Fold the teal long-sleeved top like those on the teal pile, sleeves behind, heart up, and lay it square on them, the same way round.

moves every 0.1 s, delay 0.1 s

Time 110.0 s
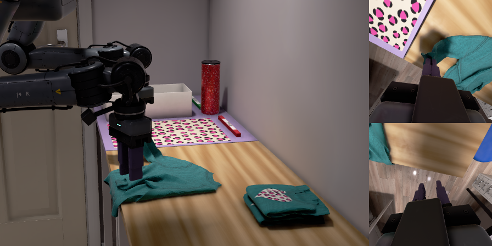C517 R470620534500600500556500417030e380577541 L466631662500600500558500419003e377577665

R500500498500506500500 L505486480499508500500
L505486480499508500500
R500499499500501500500 L505486481500507500500
L503492490
L501497497
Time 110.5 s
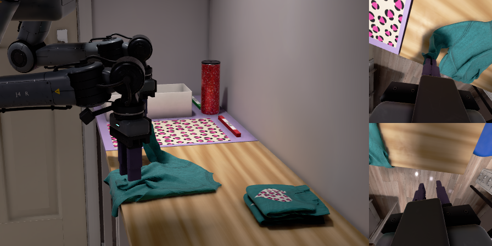C517 R470619533500600500550500413030e380577541 L468624651500600501546500411003e382578676

hold
hold
hold
hold
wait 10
L502498491500504500500
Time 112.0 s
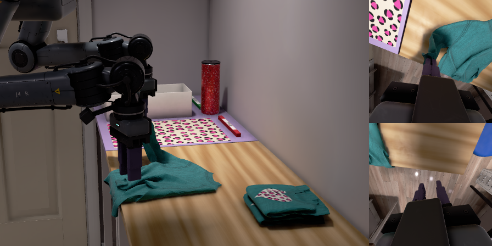C517 R470619533500600500550500413030e380577541 L468624651500600500546500411003e383578676

L504495482500507500500
L506493478500508500500
L506493479499507500500
L505494479499507500500
L505494478500508500500
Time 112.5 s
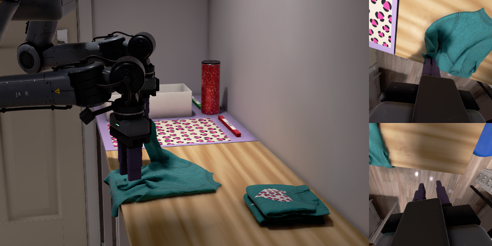C517 R470619533501600500550500413030e380577541 L470621643500600500537500407003e389580678

L505496478500508500500
L505499478499507500500
L505500478499507500500
L505500478500508500500
L505500478500508500500
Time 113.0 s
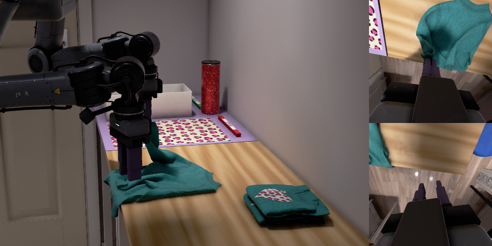C517 R470619533500600500550500413030e380577541 L473619630500600500523500403003e397583676

L505500478500507500500
L505499478500507500500
L505500478500508500500
L505504478499508500500
L505508477499508500500
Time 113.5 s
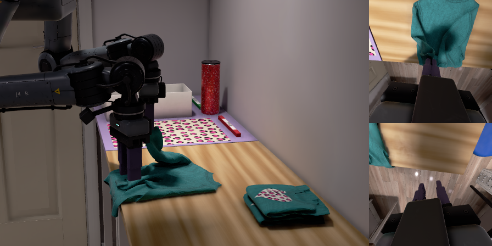C517 R470619533501600500550500413030e380577541 L476619618500600500509500400003e406585672

L505510477500508500500
L506510477500508500500
L506509477500509500500
L505509476499509500500
L505510477499509500500
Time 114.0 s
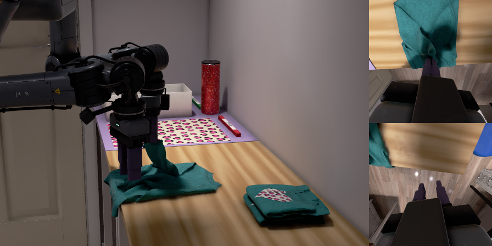C517 R470619533500600500550500413030e380577541 L478624605500600500493500400003e412587664

L505510477500508500500
L504511479500507500500
L504513482500507500500
L503514484500507500500
L504514484499506500500
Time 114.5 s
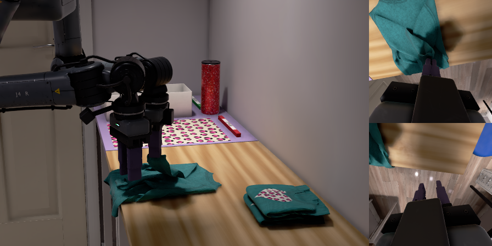C517 R470619533500600500550500413030e380577541 L481632593499600500477500403003e418587656

L504513483499506500500
L504513483500506500500
L504514483500506500500
L503513485500506499500
L502507491
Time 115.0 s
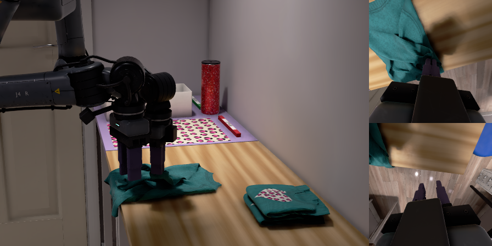C517 R470619533500600500550500413030e380577541 L483639584499600500467500406003e421587650

L500502497499501500500
hold
hold
hold
L500503495
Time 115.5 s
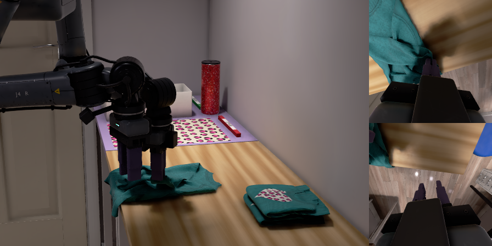C517 R470619533500600500550500413030e380577541 L483640582500600499464499407003e422587649

L499504491501499500500
L497498494500494500500
L495492502500488500500
L493491507500485500500
L493491507500484500500
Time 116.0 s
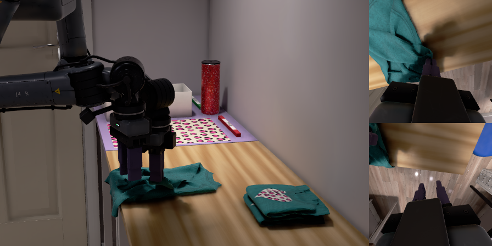C517 R470619533500600500550500413030e380577541 L481639580500600500476500403003e422587650

L493490506500484500500
L493490506500484500500
L493491507500484501500
L493491506500484501500
L493493506501484500500
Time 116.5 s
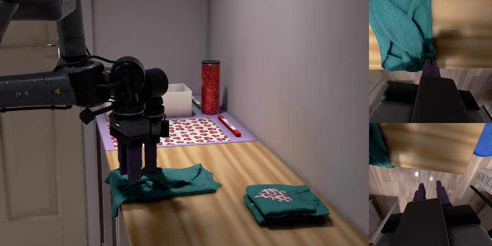C517 R470619533500600500550500413030e380577541 L478634584500600499504499400003e421587654

L493496507501484500500
L494498508500484500500
L493498508500485500500
L493498508500485500500
L493498508500484500500
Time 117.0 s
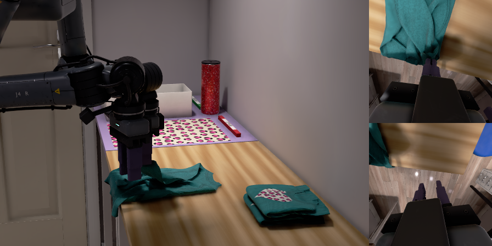C517 R470619533500600500550500413030e380577541 L474632588500600500536500407003e421587660

L493498508500484500500
L494498508500484500500
L494498507500484500500
L493498507500484500500
L493500508500484500500
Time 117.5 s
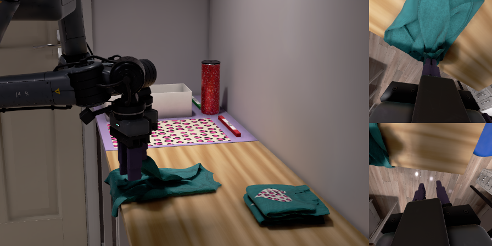C517 R470619533500600500550500413030e380577541 L471631592500600500560500420003e421587665

L494503508501484500500
L494505508501485500500
R500500500 L494505508500485500500
L493505508500484500500
L494505507500484500500
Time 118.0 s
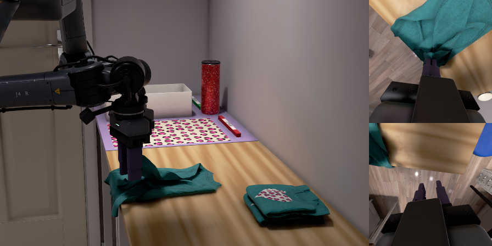C517 R470619533500600500550500413030e380577541 L467632596500600500581500442003e420586670

L495504508500484500500
L494504508500484500500
L493505508500484500500
L494505507500485500500
L495507507500485500500
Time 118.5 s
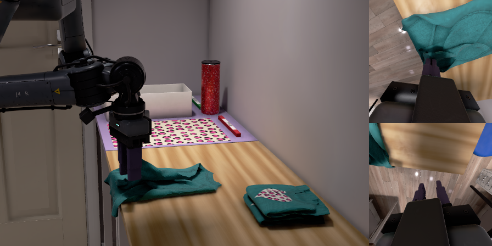C517 R470619533500600500550500413030e380577541 L464635601500600500595500469003e418585675

L495510507500485500500
L495511507500486500500
L495511507500486500500
L495511507500486500500
L494512507500486500500
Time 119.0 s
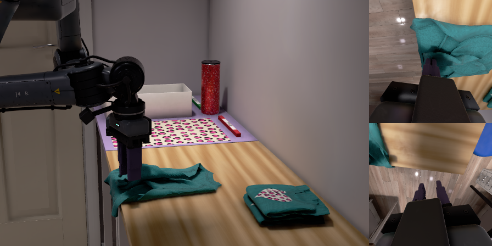C517 R470619533500600500550500413030e380577541 L461640605500600500600500497003e414585677

L495512506500486500500
L496510506500487500500
L497506503500492500500
L499502501
hold
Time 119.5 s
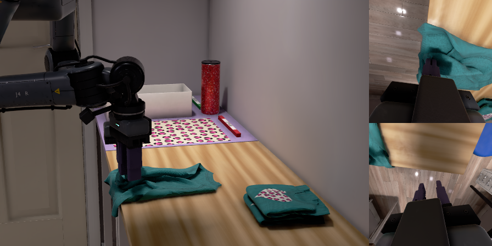C517 R470619533500600500550500413030e380577541 L458646608500600499598500520003e408585676

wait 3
L500500500
hold
L498503500
L496506500
L495507499
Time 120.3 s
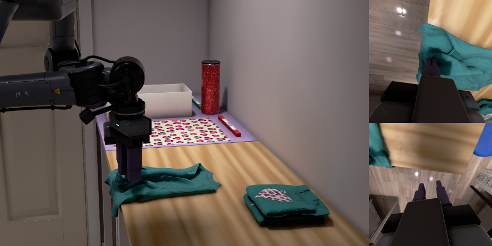C517 R470619533500600500550500413030e380577541 L458646608500600499598500520003e407585675

L495507499500500500521
hold
L499502500
hold
hold
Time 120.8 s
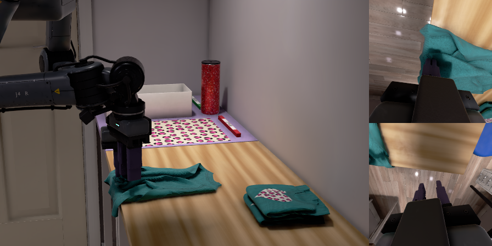C517 R470619533500600500550500413030e380577541 L457649608500600499598500520005e404585674

hold
L500499500
L499495500
L497491500500501500500
L497488500
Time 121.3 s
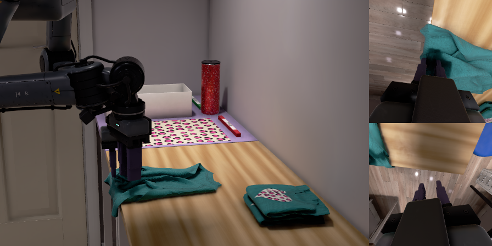C517 R470619533500600500550500413030e380577541 L456648608500600499598500520024e405584675

L497487499500501500503
L496488499500502500500
L496488499
L497492500
hold
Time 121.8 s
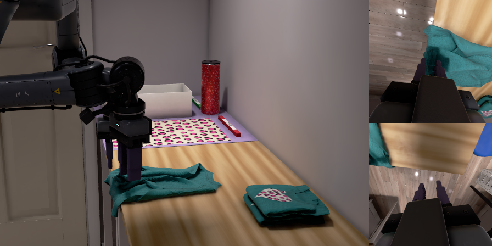C517 R470619533500600500550500413030e380577541 L454641607500600499598500517027e413583681

hold
L500500499
hold
L500500500500501500500
hold
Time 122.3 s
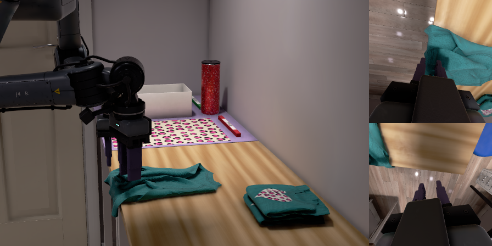C517 R470619533500600500550500413030e380577541 L454640607500600499598500517027e413583681

hold
R501505505 L501496504500507500500
R501509509500499500497 L501493509500514500500
R501510511 L502492511500517500500
R501510512 L502492510500517500500
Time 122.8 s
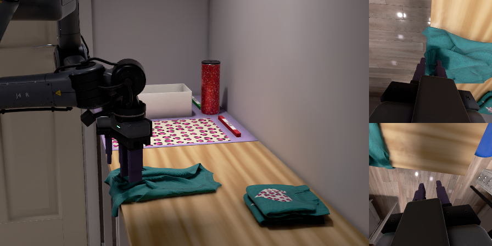C517 R470621535500600500551500414030e380577539 L454639609500600499600500506027e413583684

R502510511500499500500 L502493510500517500500
R502510511 L501492510500517500500
R502509511500499500500 L501492510500518500500e499497509
R502510511500499500500 L502493510500518500500e499497508
R502510511 L502492510500517500500e496497507
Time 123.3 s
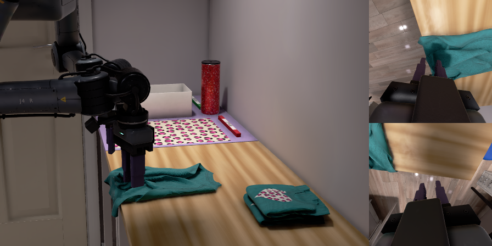C517 R471627541500600500552500415027e381578533 L455635615500600499596500473027e410581688

R501509512 L501492510500517500500e494497506
R500504516501502500500 L502494509500517500500e493497504
R500499521501505500500 L502496507500518500500
R499497523500507500500 L502497507500519500500
R499497523500508500500 L502497507500519500500
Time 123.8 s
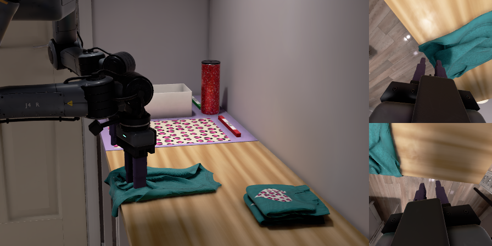C517 R471630549500600500549500413027e384579528 L456631620500600499582500442027e407579691

R498497523500508500500 L503496507500519500500
R498497523500508500500 L503496508500518500500
R498497522500507500500 L502496507500518500500
R499497522501507500500 L502496507500519500500
R499498523501508500500 L502497507500519500500
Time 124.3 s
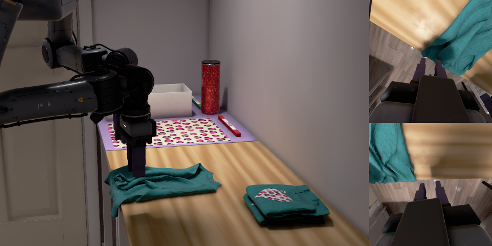C517 R471628562500600499536499407027e391581521 L458629624500600499556500417027e403578692

R499498523500508501500 L502497507500519500500
R499497523500507500500 L502496507500519500500
R499497522501507500500 L503496507500517500500
R499498513 L502498504500510500500
R500499504500501500500 L500500501
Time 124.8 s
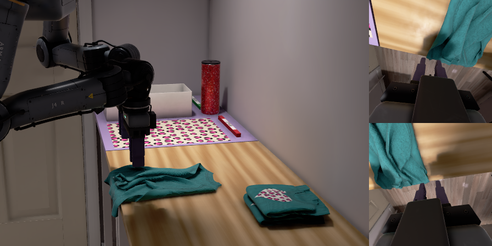C517 R470627574500600500522500402027e399584520 L459627628500600500523500403027e399578691

hold
L500500500500500500500
hold
hold
R496511501 L496503512
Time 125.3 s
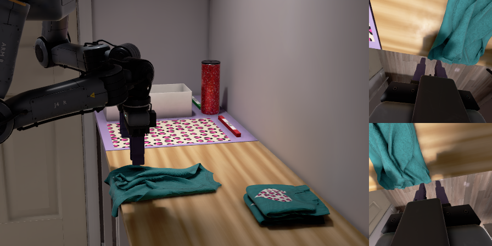C517 R470627575500600500521500402027e399584521 L459627628499600500520500402027e398578691

R493522503500500500497 L492505524
R490526504 L489506529
R492525503 L490505528500500500497
R493525502 L492505527
R492525502 L492506527
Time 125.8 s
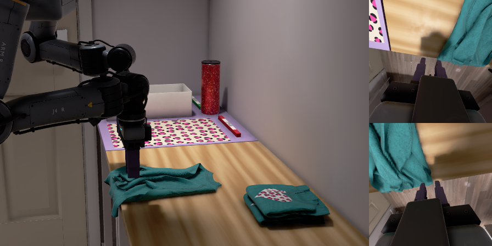C517 R467637577500600500521500402024e400583517 L455629640499600499520499402027e385573691

R492525503 L491506528
R493524503 L492506527
R496519502 L495504516
R499514501 L499501505
R500511500 L501500501
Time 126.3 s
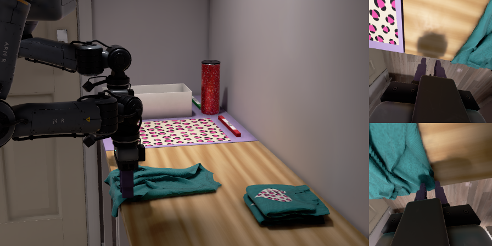C517 R463650578500600500521500402024e402583513 L451632653499600499520499402024e370570680

R500510500
R500506500
R500503500
hold
hold
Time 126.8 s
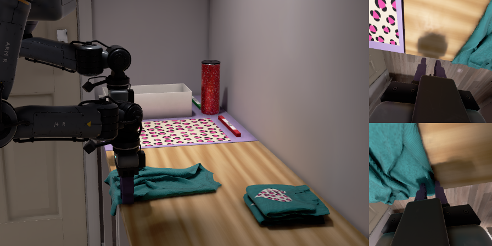C517 R463654578500600500521500402024e402583513 L451632653499600500520500402024e371570681

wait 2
R500503500500500500492
R499503501500500500490
R499503502
R499503502
R499503502
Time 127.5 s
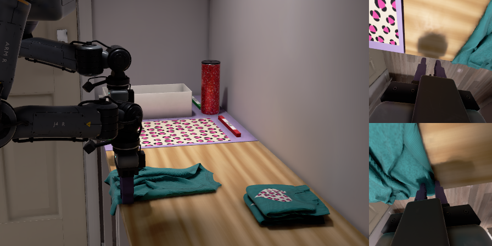C517 R463654579500600501521500402024e402583513 L451632653499600500520500402024e371570681

R499503502499500500491
R499503501
R499503501499500500495
hold
R499503501
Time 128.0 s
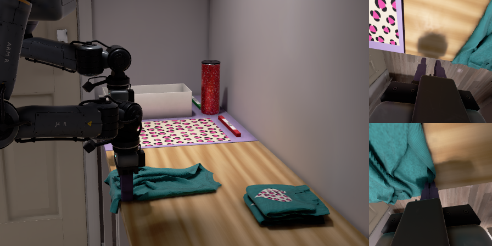C517 R463654580500600500521500402003e404583513 L451632653499600500520500402024e371570681

hold
R499503501
hold
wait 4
R499500501499500500500
R499496502497500499500
